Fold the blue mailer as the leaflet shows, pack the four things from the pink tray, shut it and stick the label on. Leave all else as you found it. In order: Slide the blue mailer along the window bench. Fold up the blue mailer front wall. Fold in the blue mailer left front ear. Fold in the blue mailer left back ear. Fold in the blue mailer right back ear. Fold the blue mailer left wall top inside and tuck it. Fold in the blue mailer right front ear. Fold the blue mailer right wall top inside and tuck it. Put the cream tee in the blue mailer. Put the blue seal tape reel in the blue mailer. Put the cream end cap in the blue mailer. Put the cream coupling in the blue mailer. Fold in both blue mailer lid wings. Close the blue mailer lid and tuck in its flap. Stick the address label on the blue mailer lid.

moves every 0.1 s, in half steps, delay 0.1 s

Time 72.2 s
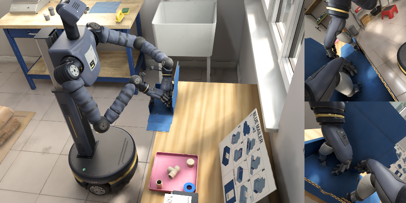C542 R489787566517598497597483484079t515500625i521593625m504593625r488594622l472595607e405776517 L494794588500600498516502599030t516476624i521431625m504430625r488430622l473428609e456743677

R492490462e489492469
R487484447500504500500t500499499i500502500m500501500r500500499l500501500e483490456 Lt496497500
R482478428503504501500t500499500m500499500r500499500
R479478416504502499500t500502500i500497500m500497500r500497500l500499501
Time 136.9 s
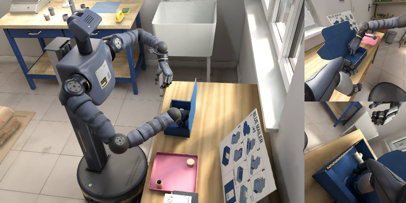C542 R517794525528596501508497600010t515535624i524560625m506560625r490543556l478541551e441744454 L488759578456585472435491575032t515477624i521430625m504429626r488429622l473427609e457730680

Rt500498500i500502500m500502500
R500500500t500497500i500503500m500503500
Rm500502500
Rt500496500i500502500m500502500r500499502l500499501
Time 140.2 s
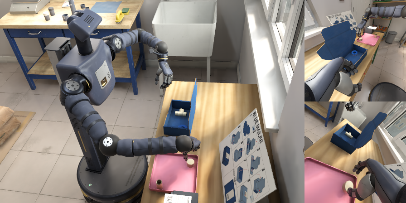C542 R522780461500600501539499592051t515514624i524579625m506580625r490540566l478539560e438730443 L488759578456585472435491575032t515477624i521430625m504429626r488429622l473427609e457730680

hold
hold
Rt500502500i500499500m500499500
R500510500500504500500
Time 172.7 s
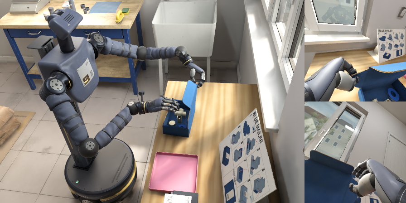C542 R508748511586551502549417472027t515526624i521568626m504568625r487568622l472569609e401751454 L542757567487574434402501520000t515457622i518445624m504445625r487446621l473446609e461746648

R501496442526486536500
R506496443527484537500m500502500 Lt503474486i502517492r500500501
R513494444528484536500
R519494445528486536500 Lt502474486i499515493r500501500
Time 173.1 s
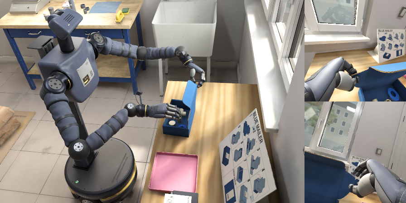C542 R508748500569569523572440465032t514524624i521570626m504570625r487570622l473573609e396736443 L542757567487575435402500520000t516457622i524446625m504445625r487446622l473446609e461746648

R524498453528486536500 Li495508496r500502499
R529500464528486536500 Li495509496m500511494
R539504479528486536500 Li498514494
R546508494527486535500
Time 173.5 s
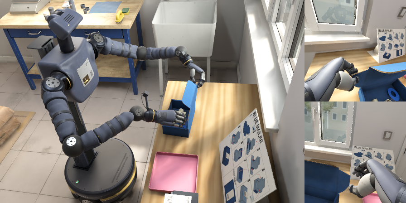C542 R513748491545577545588469464032t514523624i521570626m504570625r487570622l473573609e400722440 L542757567487575435402501520000t515456622i522444625m503444625r487447622l473446609e461746648

R553512504526486536500e561480535
R551512509525486534500
R530508509519490521500
hold
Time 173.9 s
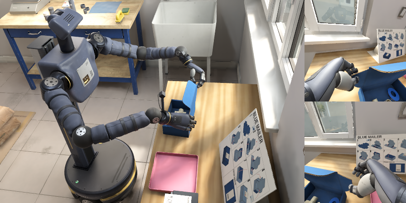C542 R523750492521575563595499470032t514523624i521570626m504570625r487571622l473573609e412720447 L542757567487574435402501520000t515456622i523445625m503444625r487447622l473446609e461746648

R498500501
hold
hold
R502514511500502500500t501501500i500499500r500499500l500498500 L500500500498494501500t503478489i497513495m502510495
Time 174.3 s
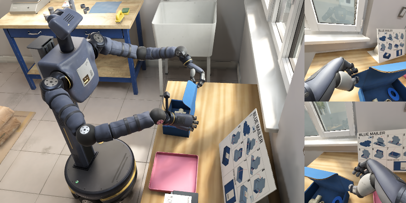C542 R523750493520574564596500471032t514523624i521570626m504570625r487571622l473573609e412720447 L542757567487575435402501520000t515456622i523445625m503444625r487447622l473446609e461746648

R501526521t501506499i500497499m500499500r500497500l500496500 L500500500498488501500t502483493i497510496m502508496r500500501
R503532527500502500500t500503500i500497500m500497500 L499500498497486499500t501487495i498508497m501507496r500499501
R504528524500504500500t500503500m500499500r500495500l500495500 L499500498496488501500t501490496i499507497
R504520517t500506499i500497500m500498500 L499500498497490502500t501492497m500507497r500501500
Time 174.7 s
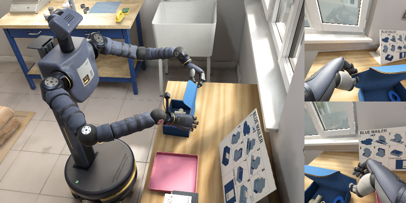C542 R524755497521574564595500469026t515527624i521567625m504569625r487568622l473569609e414722449 L542757567493573432401501512000t515457622i521445625m504444625r487446622l473446609e459748649

R501508509t500504500i500495500m500495500r500495500l500496500 L499500498498490501500t501493497i500505498
Rt500503500i500495500l500497500 Lt501493498m501506498
Rt500501501m500495500 Lt501494498i500503499
Rt500501500m500499500 Lm500505497
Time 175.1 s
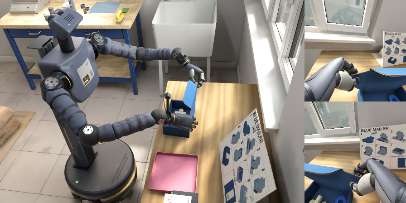C542 R524757499521574564595500468017t515531624i521562625m504564625r487562622l473564609e414723449 L542757567496573431400500506000t515459623i522445625m504444625r487446622l473446609e459748649

Rt500506498i500496499m500498499 Li499502499
Rt500501500i499500500m500499500
Rt500502500i500498500m500496500r500497500l500497500 Lt500494498m501504498
Rm500500501 L502502499
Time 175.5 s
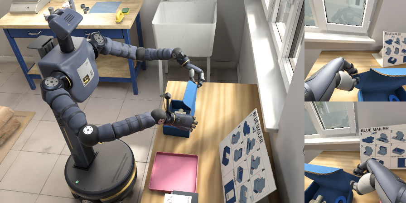C542 R524757499521574564595500468012t515534624i521560625m504562625r487562622l473564609e414723449 L542757567496572431400500506000t515459623i521445625m503444625r487447622l473446609e459748649

Rm500498500
Rt500502500i500499500
Rt500505499i500497499m500498499r500497500l500497500
Rt501508498i499495499m500498499
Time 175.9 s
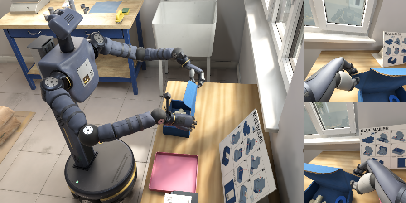C542 R524757499521574564595500468008t515536624i521559625m504560625r487559622l473561609e414723449 L542757567496572431400500507000t515459623i521445624m504444625r487447622l473446609e459748649

Rt501507498m500498500
Ri500497499m500498500r500496500l500497500
Rt500504499i500496499m500498500l500497500
Rr500498499l500497500 L500500500500498500500
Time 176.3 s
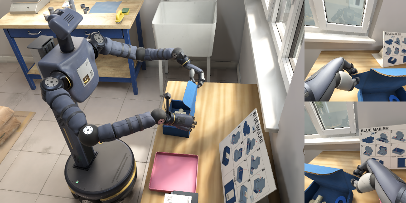C542 R524757499521574564595500468001t516541623i521556625m504557625r487556622l472557609e414723449 L542757567496572431400500507000t515459623i521445624m504444625r487446623l473446609e459748649

R500502500500502500500t500505499r501497499 L497502499500494500500
R496502501502516499500t500506498i500496499m500499500r501498499l500498500 L493502500496484501500
R489504502503532498500m500498500 L488502500493472500500
R486504504506540498500r500498499 L484502501490462499500
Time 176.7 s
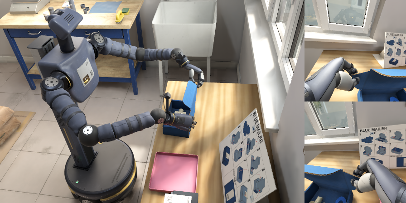C542 R524757499527573562592500461000t516541623i521555625m504556625r488555622l472554609e412723448 L541757567502571430400500498000t515459623i521445624m504444625r487446623l473446609e456751650

R487504506508542497500t500507498 L483504499488458500500e475534497
R487504506508544495500 L483504496486458497500e473538489
R487504509509544492500 L481504493485458495500t501494498i500501500r501502499
R484506513512542490500i500498499 L477504491482462495500
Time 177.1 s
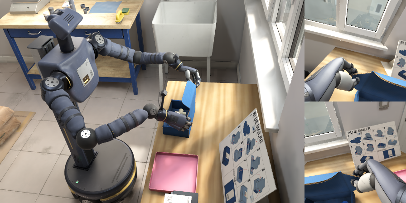C542 R521757499548569554575499434000t515540624i521554625m504556625r487557622l472554609e410730448 L539757568525565428405501468000t515459623i521445624m504443625r486445623l473446609e451759648

R484506515514540489500t502508497 L478504488481466493500
R486506519513538487500e505544526 L479506485483470492500
R486506523512538485500e509544532 L479506483482470490500
R488504525511534483500t502506498i499496499l500499500e511544536 L481506481485472491500t501493498m500506498r501501500l500501500
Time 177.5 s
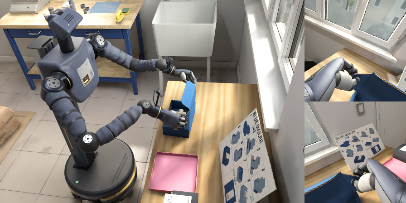C542 R518757501569559542552499415000t515541623i521555625m504556625r487557622l472554609e410739453 L535757567547554430416501445000t515459623i521445625m504443625r487445622l473446609e443769640

R490504525510530482500m500497499e513540539 L482504480486476493500i500502500
R493504526508528483500 L486502478487482492500l500501500
R494502528507524486500 L487502477490484492500t500493497i500504498r500499500l500501500
R496502527505518490500 L489502479491484494500i500505498m500506497l500502500
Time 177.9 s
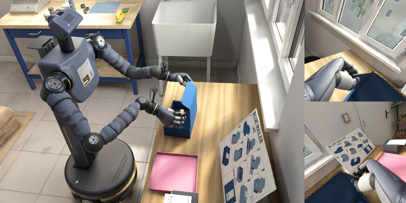C542 R517757505584547528532500405000t516541623i520556626m504556625r487554621l472553609e413747461 L532757563561545435427501432000t516458623i521444626m504444626r488446622l473447609e438775631

R497502525503516491500 L490502480493486493500m500505498
R501502523502514492500i500494498r500500501 L491502479494488494500r500502499
R502502525502514492500e513524542 L493500478495490496500m500503499r500502499
R505502526501512494500e509526544 L495500482495494496500
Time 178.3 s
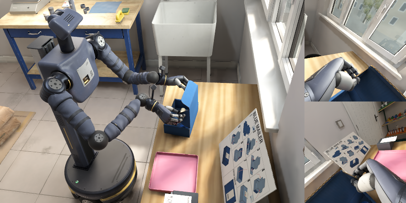C542 R517757509590540518520500402000t516541623i521556626m504555625r487554622l472553609e416751469 L531757560570539440435500424000t516460623i521443625m504446625r487446621l473449609e435778623

R506502524501508494500m500499499r500497499e509522539 L497500485498498497500
Re505512523
R502502511
hold
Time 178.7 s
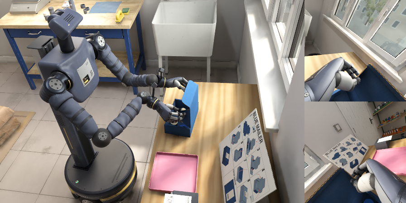C542 R517757511592537513514500401002t517541623i521558626m504556625r487552622l472553609e416754474 L530757559572538442437501422002t517460624i521442626m504445625r487447621l473449609e434778622

hold
R492506513 L488506496
R481512515t499506498 L478512500e487506513
R478516517 L474518500e482508516
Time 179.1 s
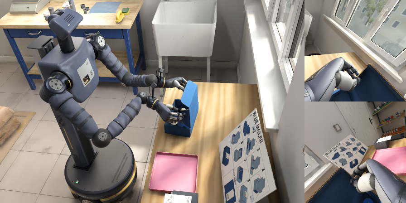C542 R515758512592537513514500401002t516541623i521559626m504557625r487552622l472553609e415755473 L528758559572537442437501422002t517460623i521442626m504445625r487447621l473449609e433779623

R479516516 L475522502e480508513
R479520516e484522508 L477524501e478508514
R478524514e477532515 L477528501
R481528515e477528513 L478532503t498491497m500503499
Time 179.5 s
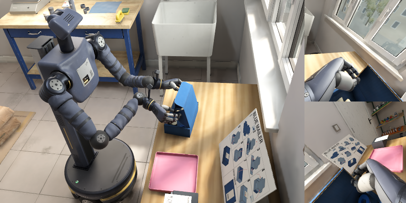C542 R510761514592536513514500401003t515541623i521559626m504557625r487552622l472553609e411760474 L523762561572537441437501422002t517460623i522442626m504445625r487447621l473449609e428780626

R483530514e483520506 L479534501
R484532513e485514503 L481536500
R486534511e487514502 L484536501
R486536511 L487538502
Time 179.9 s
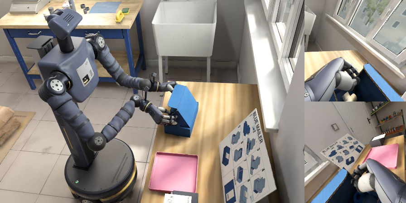C542 R506766516592536513514500401002t515541623i521559626m504556625r487552621l472553609e408763475 L519768562572537441437501423002t516460623i522441626m503445625r487447621l473449609e423782629

R489534512e482520509 L490536499
R495524508e488514510 L493524497
Rt502506498i499490496m500499500r500499500
Lt500491497m501501499l496499500
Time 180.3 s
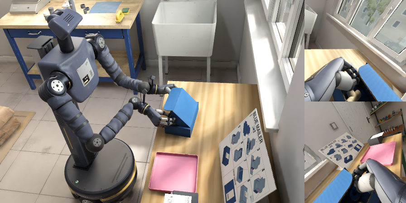C542 R504770516592536513514500401002t515540623i521559626m504556625r487551621l472553609e405766476 L517772563572536441437501423001t515460624i522441626m503446625r487447621l476449609e420783630

hold
Rt501505499i500492498 Lt500487496i499511497m501502499l494499501
R502504503t500502500i500497500 Lt502477490i498516494m500506498r500502500
R501502504t500499500i500501500m500501500r500501500l500501500 Lt504468483i498522491m500509496r501503499l493499501
R502500503t500498500i499502500m500502500r500503500l500503500
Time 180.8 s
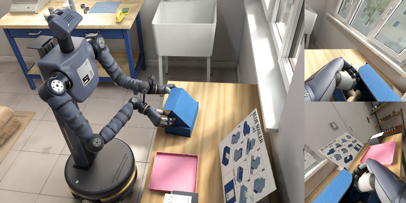C542 R504770517592536513514500401004t515540624i521561627m504557625r487551621l472553609e405766476 L517772563572536441437501422000t516458623i522441626m504445625r488448621l475449609e420783630

R501500502t500501499i500498499m500499499r500501500l500499500 Li498522490r500502499
R498498501t500499500i500499500m500500499r500501500l500501500 Ll492498501
R493498500t500496500i500501499m500503500r500503500l500503500 Li496523490m501510495
R477498501t500491501i500505499m500509501r500507499l500510500
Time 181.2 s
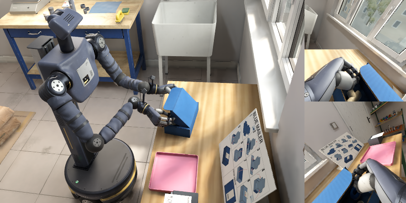C542 R503769517592537514515500401008t515538624i521563627m504558625r487553621l472555609e405766476 L517772563573537442437501422000t517457623i523442626m503445625r488450620l475449609e420783630

R458498501499500503500t500495500i500501498m500504500r500509500l500508500
R450494497498496504500t500492500i500505498m501508500r500512501l500510500
R451488491494492509500t500494500r500509501l500509500e477494465
R460478476489484519500i500503500m500503500e482472443
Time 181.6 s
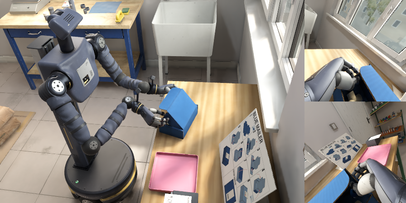C542 R492767516590540515517499402025t515529624i521569624m504568625r487566622l472567609e400767471 L517772562572537441437501423000t517457623i525443626m503446625r488450620l475449609e421783630

R470464465482474528500t500494500i500502501m500503500r500505500l501506500e486454428 Ll491497501
R486452471480468532500e501442432
R503444486480464535500
R519438507478464536500
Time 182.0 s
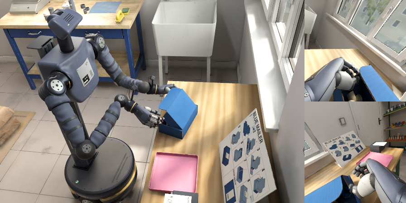C542 R488758511574562527540492409032t515523624i521571625m504571625r487571622l473573609e400755458 L517772562572537441436501423000t517457623i525443626m503446625r488450620l475449609e420783630

R530438521478464536500t500497500i500503500m500503500r500503500l500503500
R535444532478464536500
R537454538478466536500i500502500
R539470546478466536500e573434531
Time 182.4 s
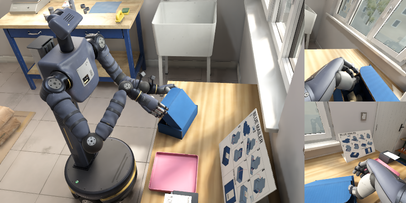C542 R494747517546583531565492424038t515521624i521573625m504573625r487574622l473575609e415741459 L517772562572537441436501423000t517456623i525443626m503445625r488450620l475449609e420783630

R541482552478464536500t500496501i500503500m500503500r500503500l500503500 Lt503471484i494522490m502511495l491497501
R543492558478464536500
R543500563478464536500
R545504566478466536500
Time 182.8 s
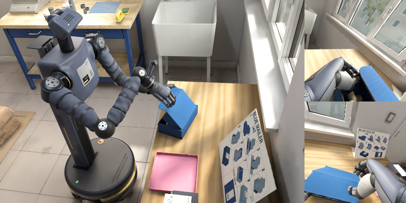C542 R502745530513596525584502445044t515517625i521576625m504576625r487576622l473578609e430729471 L517772562572537441436501423000t517457623i523443626m504445625r488450620l474449609e420783630

R545506566479466533500t500497500i500503500m500503500r500504500l500504500
R544508564480466532500
R542512556481470529500e539442589 L502510499
R532520539485478521500e524446563
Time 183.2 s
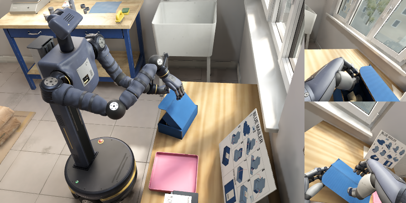C542 R510747543484598509592518466049t515515625i521579625m504579625r487580622l473582609e441717491 L517772562572537441436501423000t517457623i523444626m504445625r488450620l474449609e420783630

R522528519492488510500e512468533 Lt502478489i497517492m501508496l494499501
R509534506496496498500e501492502 L502508499t501492497i499506498m500503499l497499501
R498532501498500489500e498496482 L502506499t500501500i500499500m500499500r500499500l500499500
R491526501497500485500 L500504500t500502500i500498500m500498500r500497500l499497500
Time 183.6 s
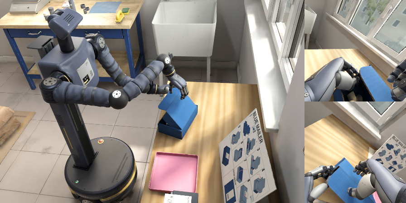C542 R512753546482598504594518470050t515514625i521579625m504579625r487580622l473582609e442713493 L517772562572537441436501423000t517458623i523443626m503444626r488450620l475448609e421783630

R487518502496500483500 L500500500t499500500i500500499m500500499r500499500l500499500
R489510502498500489500 L501496502t499501500i500499500m500499500r500498500l499499500
R496506501 L498494504t500504500i500496500m500496500r500495500l496492501
L485494510t499511501i499493500m500491500r500491501l498487500
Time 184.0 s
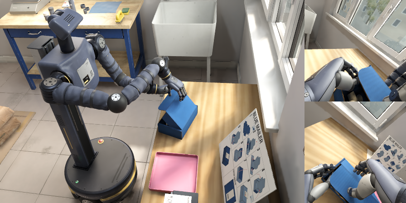C542 R511756546490599502595510470050t515515625i521579625m504579625r487580622l473582609e441714490 L517771563571537441436500423004t516460623i523440626m503442625r488447620l474445609e421783631

L472496519t499507501i499498500m500496500l500495499
R498500501 L464496526t499509501i499495500m501494500r500490501l501493500
L464496528503504501500i499498499m501498500r500494501l499494500e476494544
L481498534510516501500t499507500i499494499m500494500r500492501l499491500e497480569
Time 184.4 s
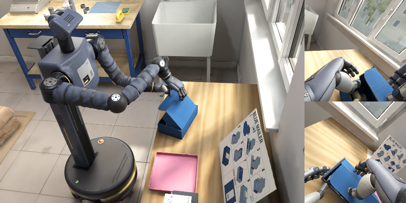C542 R510756546490599502595510470050t515514625i521579625m504579625r487580622l473582609e441714490 L510771568571538440435501424021t515471624i522434626m504434625r488435621l473434609e415783637

L504502536519528500500t500503500i499498500m500498500r500497501l499496500e518464591
Rt501499499 L524504537525538498500t500506500i500494500m500495500r500494500l500494500e537446605
L534502538528542499500t500504500i500497500r500496500l500496500e549426609
L536502536531544499500t500507500i500494500m500494500r500494500l500494500
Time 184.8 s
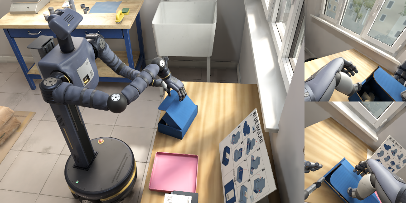C542 R510756546490599502595510470050t515514624i521579625m504579625r487580622l473582609e441714490 L513772575554549432418513444032t515477624i521429625m504429625r488429622l473427609e422772659

L536502534531546499500t500504500i500497500m500497500r500497500l500497500
L535504528532546501500t500506500i500495500m500495500r500495500l500495500
Rt500500501 L535504520532546501500
L538504514531544499500t500505500i500495500m500494500r500494500l500495500
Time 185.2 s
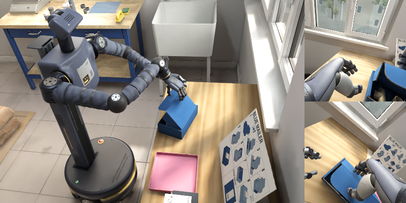C542 R510756546490599502595510470051t515514624i521579625m504579625r487580622l473582609e441714490 L520773581530565430405522480044t515483624i521424625m504424625r488423622l473421609e434751675

Rt500501501 L539504505531544499500m500497500r500497500
L538506497529544500500t500505500i500495500m500495500r500495500l500496500
L537506490529544500500t500503500i500498500m500498500r500498500
L537506480529542500500t500506500i500495500m500495500r500494500l500497500
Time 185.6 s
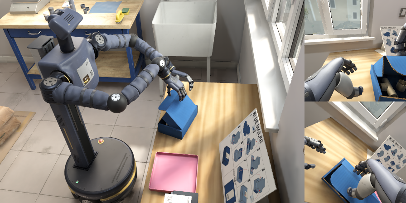C542 R510756546490599502595510470050t515514625i521579625m504579625r487580622l473582609e441714490 L527775581509579440404523517054t515488624i521419625m504419625r488418622l473416609e448733675

L537504473531542499500t500502500i500498500m500498500r500498500
L536506467531544499500t500506500i500494500m500494500r500494500l500494500
L536506464531544499500t500502500i500498500m500498500r500499500l500499500
L536508460531546499500t500506500i500494500m500494500r500494500l500495499
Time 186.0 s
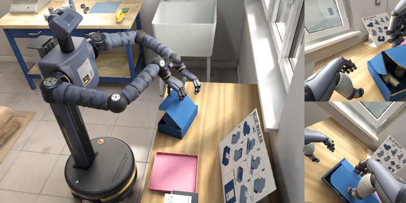C542 R510756546490599502595510470050t515514625i521579625m504579625r487580622l473582609e441714490 L535777576493591459415516551064t515493624i521414625m504414625r488413622l473411609e461726663

L536508460529546498500t500502500i500498500m500498500r500498500l500499500
L532510460528542499500t500506500i500494500m500494500r500494500l499493498
L525514462525536498500l499495498
Rt500500499 L514520462518526498500
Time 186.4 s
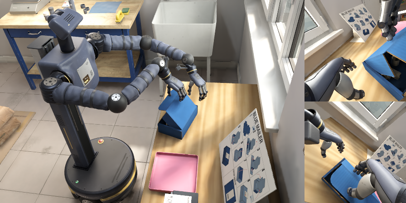C542 R510756546490599502595510470050t515514625i521579625m504579625r487580622l473582609e441714490 L541780568484597482436503577075t515498624i521408625m504408625r487408622l473407608e471726642

L502526463509514499500
L491528468l500498499
L485526474502500499500
L480518484
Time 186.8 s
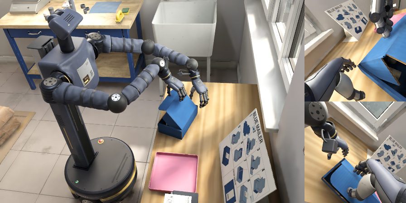C542 R510756546490599502595510470050t515514624i521579625m504579625r487580622l473582609e441714490 L540785561483598488441500581077t515499624i521407625m504407625r487407622l473408608e473728635

Rt500501500 L477510494e498500516
L484504501e498498516
Rt499501501 Le500496507
hold
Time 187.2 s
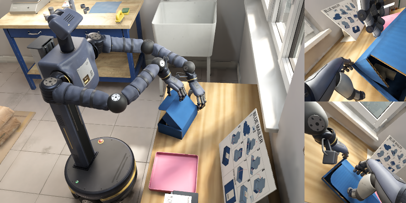C542 R510756546490599502595510470050t515514624i521579625m504579625r487580622l473582609e441714490 L537787560483598488441500580078t515499624i521406625m504407625r487407622l473408608e472728637

hold
Rt500501500
L499500498500502500500
R496502498502506499500 L505500492500512500500
R492500498501514497500 L508500483500524500500
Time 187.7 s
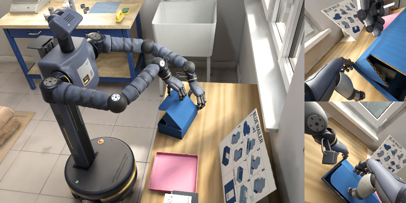C542 R510756546490599502595510470050t515515625i521579625m504579625r487580622l473582609e441714490 L537787560483598488442500581078t515499624i521406625m504407625r487407622l473408608e473728636

R492500498499516498500 L507500478500528500500
R490500499500516500500t500499500 L501500480500522500500
R490500499500518500500 L492500484500512500500
R488500500500518500500 L485500488
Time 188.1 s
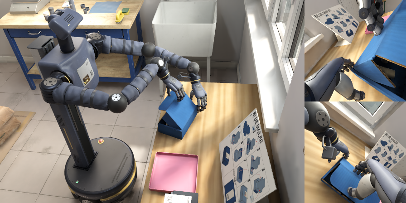C542 R508756546491600504590510458049t515515624i521579625m504579625r487580622l473582609e441715491 L538787556481598491457500590077t515499624i521407625m504407625r487407622l473408608e474729627

R491500501 L487500494
Rt500499500
hold
hold
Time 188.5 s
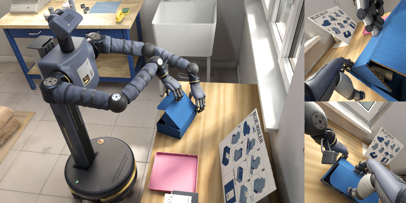C542 R507756546491600504588510453050t515515624i521579625m504580625r487580622l473582609e441715491 L536787555481598491457500591077t515499624i521407625m504407625r487407622l473408608e474729628

R494506502495502492500 L499498498
R488512503491504482500t500499500 L497498499500502500500
R488516503490504478500 L497498499
R492516503491502475500 L496500498500502500500
